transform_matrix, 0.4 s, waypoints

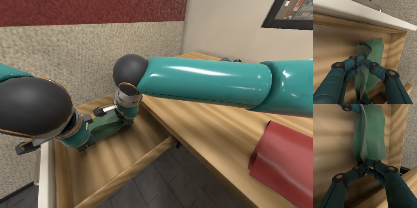R 477 72 767, 42 29 -86, 75 43 51, 0, tips 0 -4 144, 12 8 147, -12 10 145. L 414 186 765, 44 26 -86, 74 43 51, 0, tips 0 7 145, 12 -7 146, -12 -7 147. Base. Head -8 40. Camera 192 -12 1053, 76 -11 -64, -14 -99 0
right matrix: -0.514 0.749 0.417 0.477 0.857 0.427 0.289 0.072 0.038 0.506 -0.862 0.767; gripper: 0.000; thumb: 0.000 -0.004 0.144; index: 0.012 0.008 0.147; middle: -0.012 0.010 0.145
left matrix: -0.505 0.744 0.438 0.414 0.863 0.431 0.264 0.186 0.008 0.511 -0.859 0.765; gripper: 0.000; thumb: 0.000 0.007 0.145; index: 0.012 -0.007 0.146; middle: -0.012 -0.007 0.147
base: 0.000 0.000 0.000
head: -0.139 0.698

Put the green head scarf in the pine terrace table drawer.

right matrix: -0.513 0.774 0.370 0.451 0.857 0.443 0.263 0.057 0.040 0.452 -0.891 0.739; thumb: 0.000 0.012 0.135; index: 0.012 -0.008 0.139; middle: -0.012 0.001 0.141
left matrix: -0.513 0.765 0.391 0.387 0.859 0.453 0.239 0.171 0.006 0.458 -0.889 0.737; thumb: 0.000 -0.010 0.135; index: 0.012 0.006 0.140; middle: -0.012 0.008 0.139
